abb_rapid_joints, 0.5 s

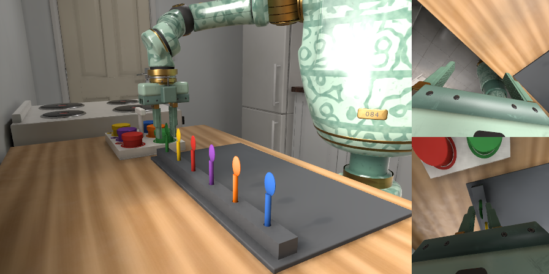R joints 78 81 -92 112 105 -86 -2, 374 -423 78, 0 1 -100, -86 52 0, 25. L joints 77 52 -66 104 126 -126 93, 470 279 187, 0 0 -100, 0 -100 0, 110. Torso joints 370. Base. Camera 906 28 234, -82 -52 -24, -53 85 -2
T_ROB_R: MoveAbsJ [78.2,81.5,-92.4,112.0,105.4,-86.4,-1.7], vmax, fine, tool0;
T_ROB_R: g_MoveTo 25.4;
T_ROB_L: MoveAbsJ [77.2,52.2,-66.4,103.9,126.0,-126.4,93.3], vmax, fine, tool0;
T_ROB_L: g_MoveTo 110.0;
Set_torso [369.7];
Set_base [0.0,0.0,0.0];

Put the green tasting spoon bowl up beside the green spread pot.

T_ROB_R: MoveAbsJ [77.4,81.2,-92.7,111.6,104.4,-85.1,-2.2], vmax, fine, tool0;
T_ROB_R: g_MoveTo 7.4;
Set_base [0.1,0.0,0.0];
